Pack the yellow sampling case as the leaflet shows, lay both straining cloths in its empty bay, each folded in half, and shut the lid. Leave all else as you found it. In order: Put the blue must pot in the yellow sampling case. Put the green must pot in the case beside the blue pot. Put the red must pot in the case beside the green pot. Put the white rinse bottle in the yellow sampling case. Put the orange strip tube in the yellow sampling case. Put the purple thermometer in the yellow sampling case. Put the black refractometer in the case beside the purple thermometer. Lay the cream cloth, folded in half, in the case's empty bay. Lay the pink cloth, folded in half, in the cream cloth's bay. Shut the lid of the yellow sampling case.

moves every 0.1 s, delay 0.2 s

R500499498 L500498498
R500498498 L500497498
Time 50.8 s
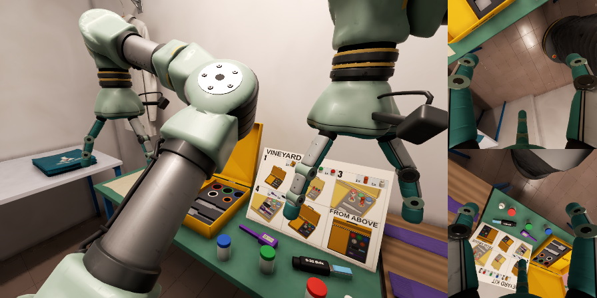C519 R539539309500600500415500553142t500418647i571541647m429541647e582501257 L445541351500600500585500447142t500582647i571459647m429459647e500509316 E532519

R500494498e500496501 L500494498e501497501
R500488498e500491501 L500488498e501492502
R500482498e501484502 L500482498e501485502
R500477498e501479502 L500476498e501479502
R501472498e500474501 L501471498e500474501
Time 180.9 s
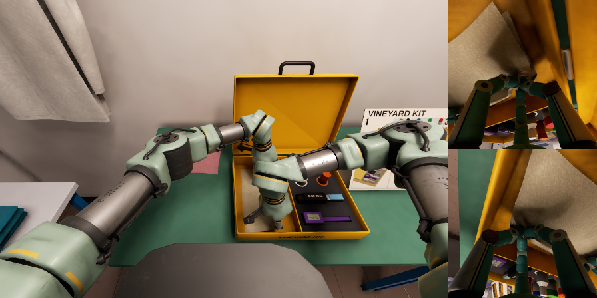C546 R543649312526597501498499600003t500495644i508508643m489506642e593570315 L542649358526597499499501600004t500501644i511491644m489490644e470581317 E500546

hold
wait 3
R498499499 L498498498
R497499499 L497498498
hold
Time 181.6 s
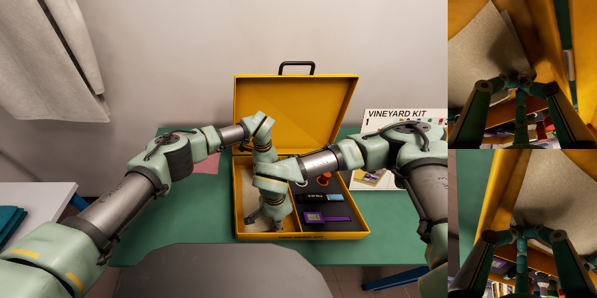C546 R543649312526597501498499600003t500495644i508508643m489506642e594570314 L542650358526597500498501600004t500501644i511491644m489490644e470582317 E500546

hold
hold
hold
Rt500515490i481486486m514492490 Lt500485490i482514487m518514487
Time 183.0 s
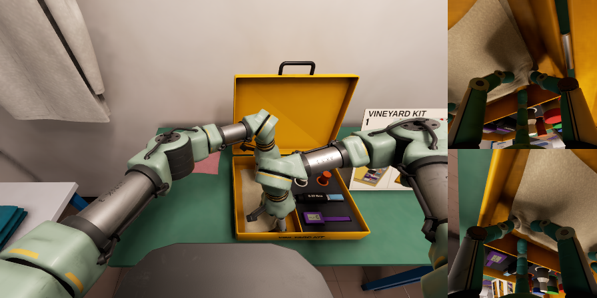C546 R545646313526597501498499600031t500476647i520512647m480511646e595568314 L544647357526597500498501600031t500524647i520488646m480488647e471581317 E500546

R489456493500500508500 L485454494500500508500
R490466493 L470459493501500508500
R494480495 L454468493502500506500
L442481494503500504500e442491511
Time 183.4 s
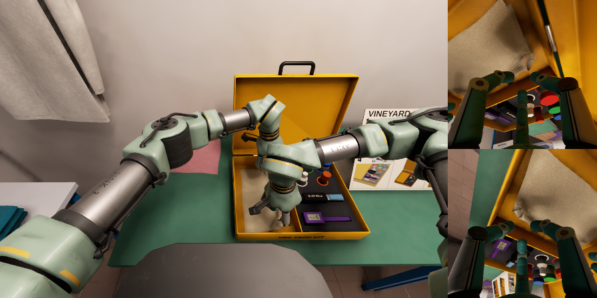C546 R543634312519598501498499600030t500477647i520512647m480512646e599561313 L542634356520598500498501600031t500523647i520488646m480488647e470572319 E500546

L435489495504500503500
L433495494504500503500
R497498501500500501500 L433497494504500503500
R486492513502500502500e491499505 L434498494504500504500
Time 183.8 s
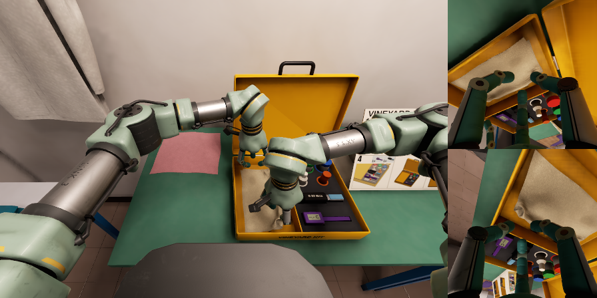C546 R542631312518598501498499600030t500477647i520512647m480512646e600559312 L524628355515599504498496600031t500523647i520488646m480488647e453567323 E500546

R473487527503500503500e480497510 L434499495504500504500
R462487539504500503500e468496516 L434500498504500504500
R456490545505500503500e463498517 L433498503504500503500
R454496547505500503500 L434500508504501503500
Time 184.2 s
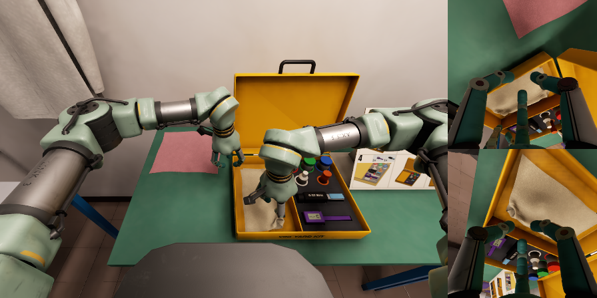C546 R537629317515599503498497600030t500477647i520512647m480511646e598558314 L502627353511599509498491600031t500523647i520488646m480488647e432565322 E500546

R454497548506500504500 L436499513504501503500
R454498548506500504500 L437499518504500503500
R455499547506500504500 L439499520504500503500
R455498547506500504500 L439498523504500503500
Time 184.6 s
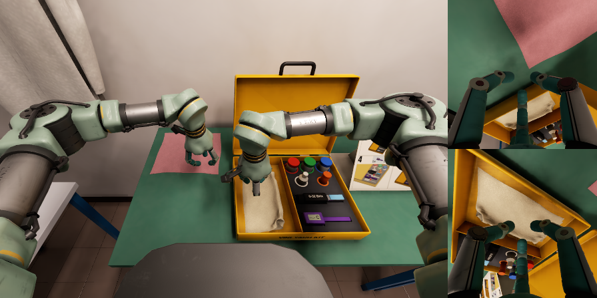C546 R522628333512599508498492600030t500477647i520512647m480512646e586558319 L481628356508599513499487599031t500523647i520488646m480488647e415564318 E500546

R455498547506500505500 L439499523505500504500
R455498548506500505500 L439500524505500504500
R455499548506500505500 L441503523505500504500
R455500547506500504500e448511504 L446512521504500503500
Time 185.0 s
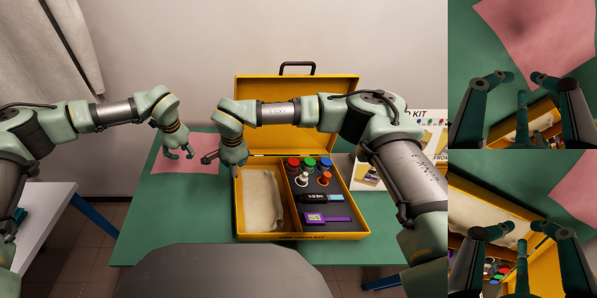C546 R507628349507599514499486599030t500477647i520512647m480512646e572558323 L460628364504598518500482598031t500523647i520488646m480488647e403562312 E500546

R456502546506500504500e448513501 L453523518504500502500
R459511543506500504500e448520498 L465536513503500502500
R464521539505500504500 L477542508
R474534529504500503500 L490535503
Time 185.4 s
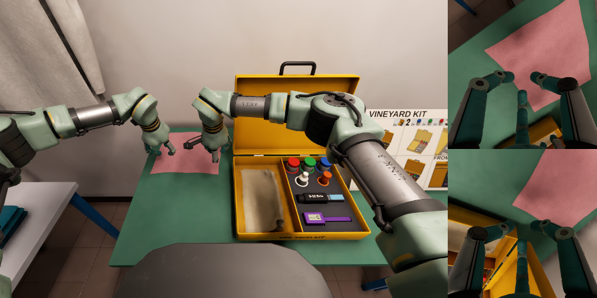C546 R492628365503598520500480598030t500477647i520512647m480512646e556560324 L442633371501597523501477597031t500523647i520488646m480488647e395563307 E500546

R484541518 L497523501
R492536508502500501500
R498524502
R500511500 L501500498
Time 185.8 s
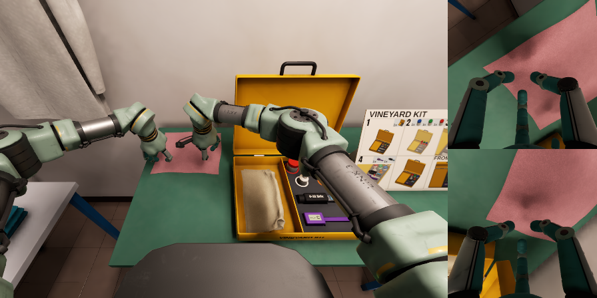C546 R483639375500597523501477597030t500477647i520512647m480512646e542569322 L438644373500597524501476597031t500523647i520488646m480488647e395570305 E500546

L501499498
hold
hold
hold
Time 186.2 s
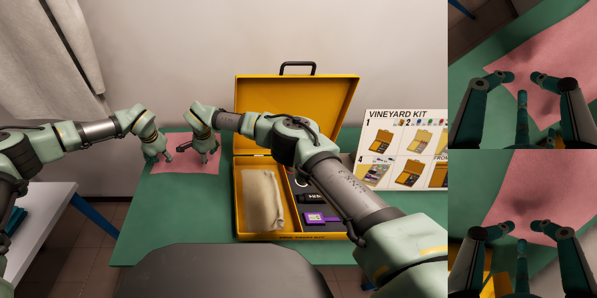C546 R482644376500597524501476597030t500477647i520512647m480512646e539573321 L438645373500597524501476597031t500523647i520488646m480488647e395571306 E500546

hold
hold
R503498498 L503498499
R504498497
L503498499
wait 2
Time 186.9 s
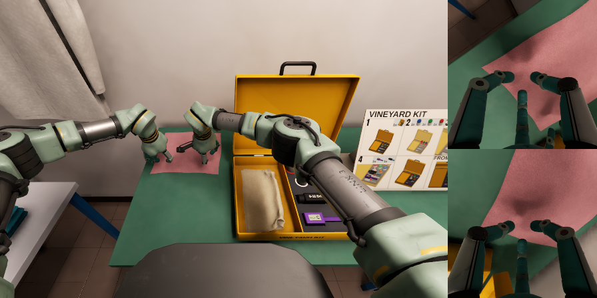C546 R483644376500597524501476597030t500477647i520512647m480512646e540573321 L439645373500597524501476597031t500523647i520488646m480488647e395571306 E500546

hold
R501506500501501500500 L501506500
R501514501 L500513501
R500520501 L500519502500501500500
R500520501 L500519502
